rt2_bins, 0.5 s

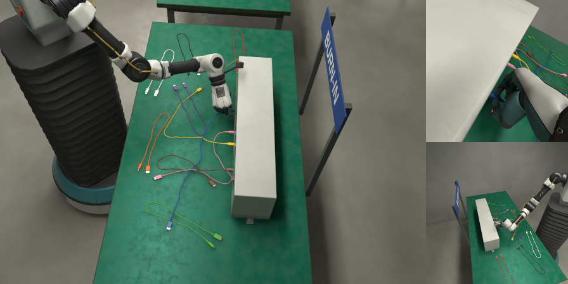R 416 -560 40, 23 -18 -96, -58 -81 1, 0, tips 18 35 107, 19 54 108, 6 45 62, -10 44 56, -22 42 51. Base. Camera -356 -1308 1344, 39 42 -82, 77 -64 3

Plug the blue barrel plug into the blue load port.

0 129 127 127 126 126 125 255 128 128 128 128 128 128 128 128 128 128 128 128 128 128 128 128 128 128
